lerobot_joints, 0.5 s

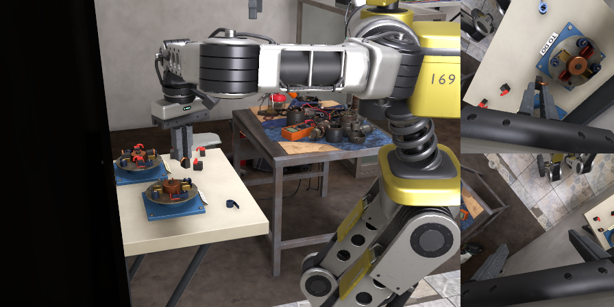R joints -6 130 27 107 -47 93 -150, 345 -313 306, 0 0 -100, 0 100 0, 110. L joints 99 37 -103 102 96 -81 22, 442 139 77, 0 0 -100, 67 74 0, 11. Torso joints 379. Base. Camera 168 1118 511, 16 -90 -40, -99 -17 -1
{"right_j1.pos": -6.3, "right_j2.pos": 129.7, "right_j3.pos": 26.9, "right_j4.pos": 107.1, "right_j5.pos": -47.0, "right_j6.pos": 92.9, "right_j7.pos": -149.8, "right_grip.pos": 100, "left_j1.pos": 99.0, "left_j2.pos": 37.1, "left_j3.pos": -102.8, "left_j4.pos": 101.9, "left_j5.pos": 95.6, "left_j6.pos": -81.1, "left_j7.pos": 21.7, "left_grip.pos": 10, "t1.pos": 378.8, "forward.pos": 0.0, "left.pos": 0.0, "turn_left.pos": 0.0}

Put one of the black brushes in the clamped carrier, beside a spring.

{"right_j1.pos": -6.3, "right_j2.pos": 129.7, "right_j3.pos": 26.9, "right_j4.pos": 107.3, "right_j5.pos": -47.1, "right_j6.pos": 92.8, "right_j7.pos": -149.7, "right_grip.pos": 100, "left_j1.pos": 101.8, "left_j2.pos": 45.7, "left_j3.pos": -105.0, "left_j4.pos": 106.1, "left_j5.pos": 96.5, "left_j6.pos": -81.5, "left_j7.pos": 61.8, "left_grip.pos": 0, "t1.pos": 380.1, "forward.pos": 0.0, "left.pos": 0.0, "turn_left.pos": 0.0}
